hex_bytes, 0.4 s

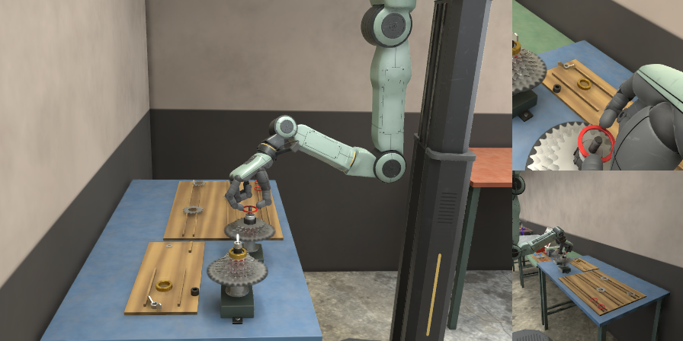R -6 517 1269, 6 96 -27, -92 -5 -39, 23, tips 22 27 129, 22 85 131, 8 54 78, -14 51 69. Base. Camera 678, 1 30 95, 100 -2 0

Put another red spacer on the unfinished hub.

7A67EE94E800800800EF3800800800800800800800800800800800800800800800
